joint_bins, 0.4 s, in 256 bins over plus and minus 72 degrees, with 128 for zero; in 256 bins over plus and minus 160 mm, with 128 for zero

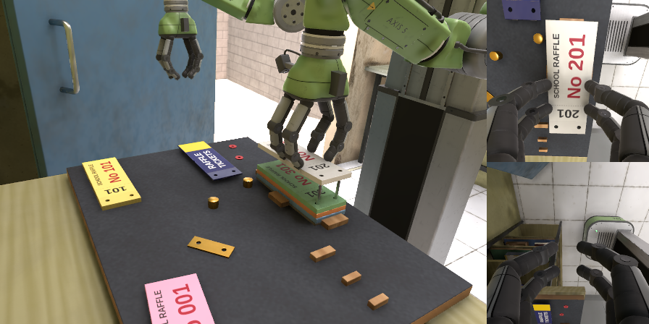R joints 32 -20 81 51 118 158 -101, 422 -380 1016, -1 14 -99, -100 -5 0, 23, tips 18 -20 147, 18 20 147, -18 20 147, -18 -20 147. L joints -9 -36 83 67 119 149 128, 423 144 1004, 0 -1 -100, -100 -2 0, 41, tips 19 29 146, 18 -29 146, -18 -29 146, -18 31 146. Torso joints 806. Base. Camera 786 543 1235, -48 -77 -43, -86 50 6

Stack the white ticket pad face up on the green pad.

128 128 128 128 128 128 128 47 128 128 128 128 128 128 128 128 128 128 128 128 128 132 114 134 135 119 135 54 128 128 128 128 128 128 128 128 128 128 128 128 128 128 128 128
